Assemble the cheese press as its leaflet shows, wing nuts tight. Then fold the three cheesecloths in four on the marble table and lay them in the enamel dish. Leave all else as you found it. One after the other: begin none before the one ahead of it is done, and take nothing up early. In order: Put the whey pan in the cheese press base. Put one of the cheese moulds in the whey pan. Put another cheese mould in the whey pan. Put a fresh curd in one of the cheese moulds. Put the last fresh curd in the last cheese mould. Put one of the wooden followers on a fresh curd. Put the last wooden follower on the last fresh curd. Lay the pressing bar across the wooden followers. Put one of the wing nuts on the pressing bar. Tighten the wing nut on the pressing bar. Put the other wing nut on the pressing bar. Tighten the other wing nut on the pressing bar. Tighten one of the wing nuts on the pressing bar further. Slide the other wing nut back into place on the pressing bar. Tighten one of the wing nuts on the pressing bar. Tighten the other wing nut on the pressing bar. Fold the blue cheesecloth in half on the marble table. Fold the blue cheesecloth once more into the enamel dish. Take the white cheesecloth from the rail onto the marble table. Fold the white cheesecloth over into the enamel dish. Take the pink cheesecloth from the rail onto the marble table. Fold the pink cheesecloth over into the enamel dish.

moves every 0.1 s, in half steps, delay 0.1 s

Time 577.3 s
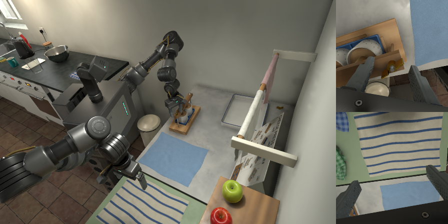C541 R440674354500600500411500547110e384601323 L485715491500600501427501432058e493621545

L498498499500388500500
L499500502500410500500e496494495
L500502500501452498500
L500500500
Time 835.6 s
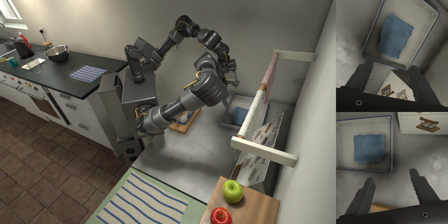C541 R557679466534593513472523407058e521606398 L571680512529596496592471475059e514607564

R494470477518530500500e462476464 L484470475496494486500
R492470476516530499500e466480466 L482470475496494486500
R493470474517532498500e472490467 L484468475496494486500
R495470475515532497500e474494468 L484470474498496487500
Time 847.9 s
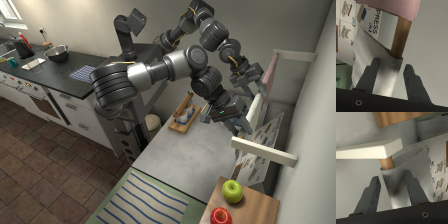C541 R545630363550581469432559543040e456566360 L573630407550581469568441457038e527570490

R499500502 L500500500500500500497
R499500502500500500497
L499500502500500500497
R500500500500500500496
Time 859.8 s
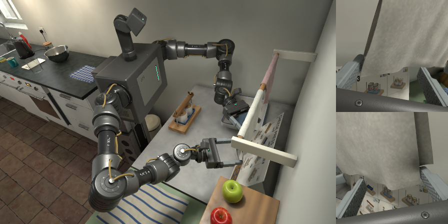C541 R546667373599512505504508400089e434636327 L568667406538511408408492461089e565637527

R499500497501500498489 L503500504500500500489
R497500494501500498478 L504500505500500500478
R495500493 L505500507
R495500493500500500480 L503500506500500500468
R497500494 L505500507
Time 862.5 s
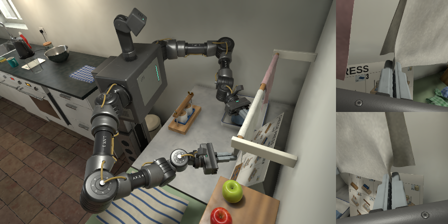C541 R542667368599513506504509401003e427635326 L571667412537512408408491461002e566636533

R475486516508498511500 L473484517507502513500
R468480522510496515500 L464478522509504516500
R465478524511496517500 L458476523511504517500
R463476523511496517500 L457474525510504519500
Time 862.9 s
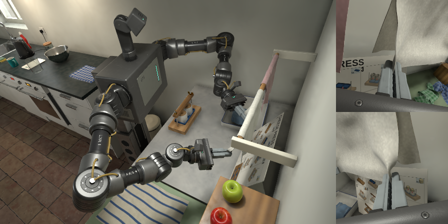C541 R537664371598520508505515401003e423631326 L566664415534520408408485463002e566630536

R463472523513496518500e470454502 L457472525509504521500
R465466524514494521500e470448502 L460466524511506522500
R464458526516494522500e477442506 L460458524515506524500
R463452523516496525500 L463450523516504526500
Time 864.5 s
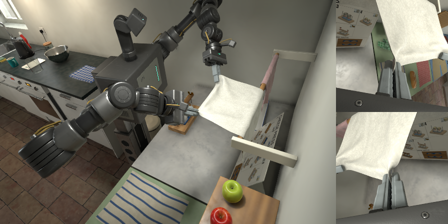C541 R508621390567565535488557419003e408590335 L536621434497565424432443454002e546571549

R474440520508500520500 L473438517514500516500
R475440518509500521500e513470514 L473438517514498516500
R475440518510500519500 L475440518514498516500
R476440519509502518500 L475438518514500516500
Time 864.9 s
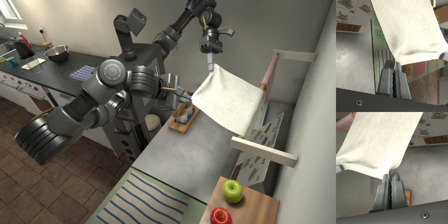C541 R503609394558571540479560423003e410584338 L530609438489571431439440448002e541565550

R475438521509502518500e518466518 L475440518514500516500
R473438522508500520500e519466519 L474438520512498515500
R474440520508500520500e518464521 L474440520512498515500
R477444517507500517500e518466521 L475446516512500515500
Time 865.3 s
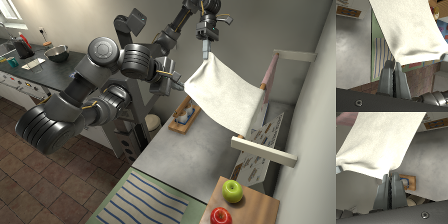C541 R498598397550575543472561426003e412578340 L526598441483575436445439443002e537561550

R480452517508500515500e520474517 L479454514511500513500
R485468510505500512500e516482513 L486466509509500509500
R492480507503500508500 L492478507
R496490503 L496490503
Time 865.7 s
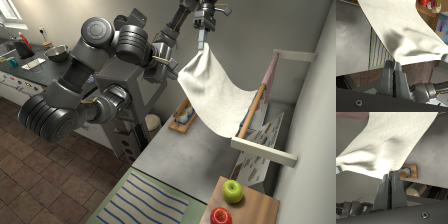C541 R494590400543578546466561428003e415573344 L522589444477578442450439438002e533557549

R499496502
hold
hold
L500500500502498501500
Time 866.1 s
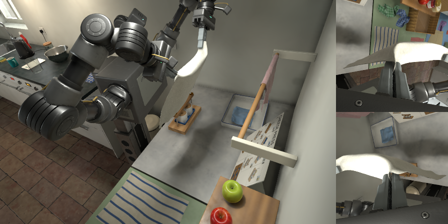C541 R494589400542578546465561428003e416572345 L522589444477578442450439438002e532556549

hold
hold
hold
B499500500
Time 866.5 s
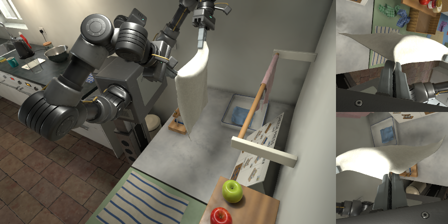C541 R494589400542578546465561428003e416572345 L522589444477578442451439438002e532556549

B490500500
B476500500
B465500500
L482494509498500499500 B464500501
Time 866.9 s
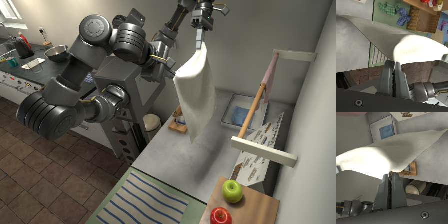C541 R489590403541578546465561429003e409572348 L516589447476578443451439437002e525556552

B473500501
L500500500
hold
hold
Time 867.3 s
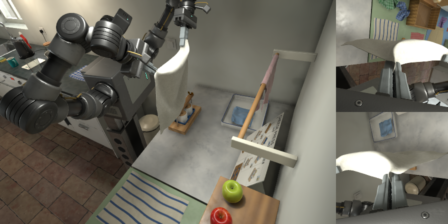C541 R478588408542578546466561428003e402572351 L506588451477578442450439438002e518556555

hold
hold
hold
hold
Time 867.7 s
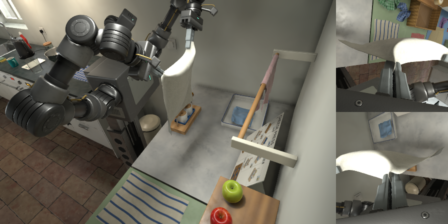C541 R480589407542578546466561428003e403572351 L508589450476578442451439438002e519557555

hold
hold
hold
hold
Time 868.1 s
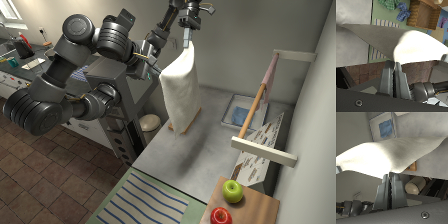C541 R481589406542578546465561428003e403572351 L509589450476578442451439438002e519557555

hold
hold
hold
hold
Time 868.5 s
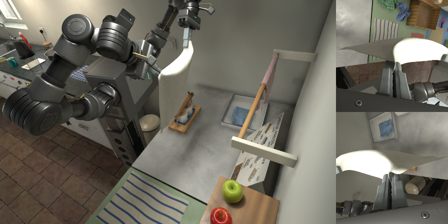C541 R480589407542578546466561428003e403572351 L507589451477578442451439438002e519557555

hold
hold
hold
hold
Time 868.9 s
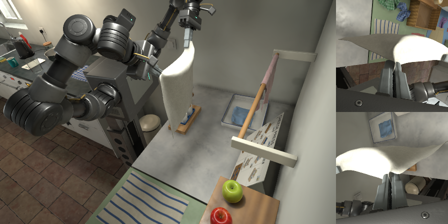C541 R481589406542578546466561428003e403572351 L508589450476578442451439438002e519557555

hold
hold
hold
hold
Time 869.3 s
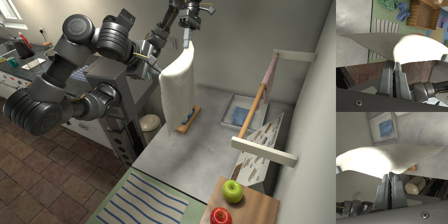C541 R481589406542578546466561428003e403572351 L508589450476578442451439438002e519557555

hold
hold
hold
hold
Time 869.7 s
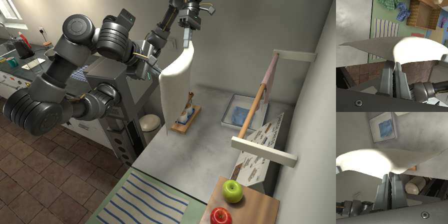C541 R480589407542578546466561428003e403572351 L508589450477578442451439438002e519557555

hold
hold
hold
hold
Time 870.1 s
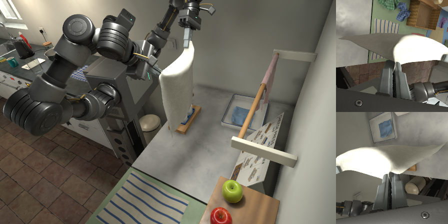C541 R481589406542578546466561428003e403572351 L508589450476578442451439438002e519557555

hold
hold
hold
hold
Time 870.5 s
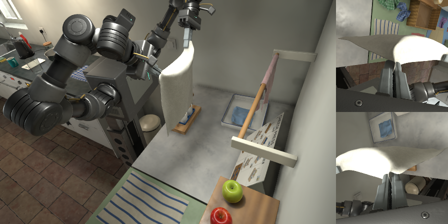C541 R481589406542578546466561428003e403572351 L508589450476578442451439438002e519557555

hold
hold
hold
hold
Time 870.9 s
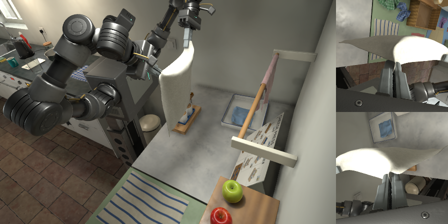C541 R481589406542578546466561428003e403572351 L508589450476578442451439438002e519557555

hold
hold
hold
hold
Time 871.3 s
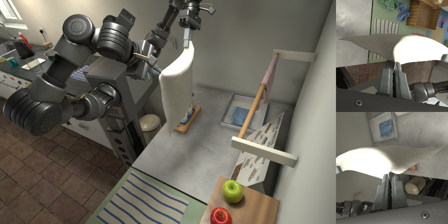C541 R481589406542578546466561428003e403572351 L508589450476578442451439438002e519557555

hold
hold
hold
hold
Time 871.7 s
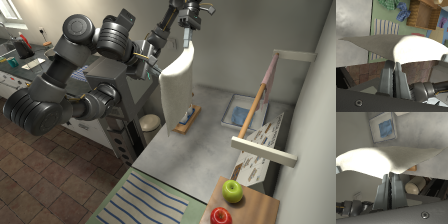C541 R481589406542578546466561428003e403572351 L508589450476578442451439438002e519557555

hold
hold
hold
hold
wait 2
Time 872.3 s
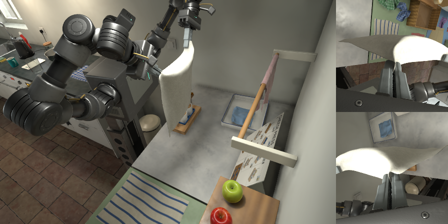C541 R481589406542578546466561428003e403572351 L508589450476578442451439438002e519557555

hold
hold
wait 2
R500508500e500508500 L500508500e500508500
R500522500e500522500 L500522500e500522500
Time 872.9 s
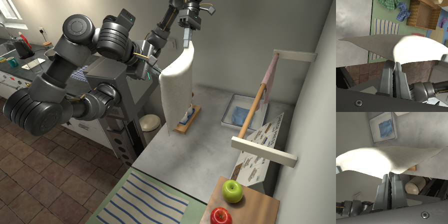C541 R481589406542578546466561428003e403572351 L508589450477578442451439438002e519557555

R500536500e500538500 L500538500e500538500
R500548500e499548497 L500548500e502546501
R500558500e498554495 L500558500e505550503
R500554500e500550496 L500552500e504548502
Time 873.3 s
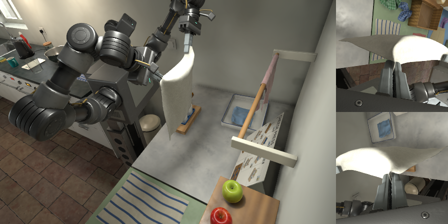C541 R481597407542578546466561428003e402581350 L508597450476578442451439438002e519565555

R500546500e501546498 L500548500e502546501
R500542500e500542500 L500542500e500544500
R499544502e500544500 L499544502e500544500
R500544500e500544500 L499542502e500544500
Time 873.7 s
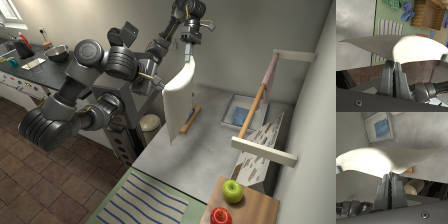C541 R481607407542578546466561428003e402590350 L508607450476578442451439438002e519574555

R500544500e500544500 L500542500e500544500
R500542500e500542500 L500542500e500544500
R500542500e500542500 L500542500e500544500
R500540500e499542502 L500540500e498542499
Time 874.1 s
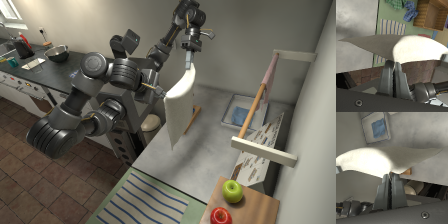C541 R481616407542578546466561428003e402599350 L508616450476578442451439438002e519583555

R500542500e500544500 L500542500e498544499
R499540502e501542503 L500540500e497544501
R500530500e501536507 L500532500e494538499
R500514500 L500516500e494522499
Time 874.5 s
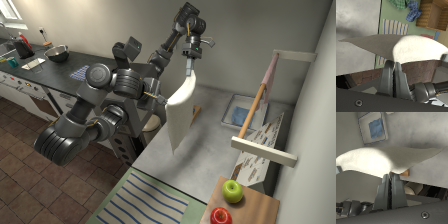C541 R481624407542578546466561428003e403607351 L508624450476578442451439438002e519592555

hold
L499498502
hold
hold
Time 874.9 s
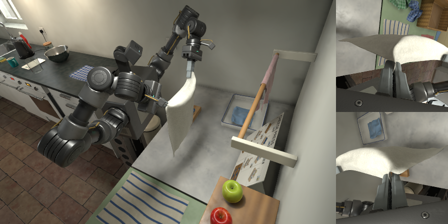C541 R481625407542578546466561428003e403608351 L508625450477578442451439438002e518593555

hold
hold
hold
R498508504 L498508504
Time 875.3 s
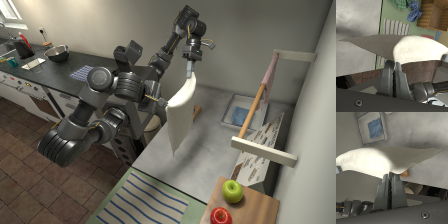C541 R481625406542578546466561428003e403608351 L508625450476578442451439438002e518593555

R500520504 L499520506502498501500
R503536508501498503500 L498536512502496501500
R503552511500496504500 L496552516504496502500
R503566515500494504500 L495568522504496502500
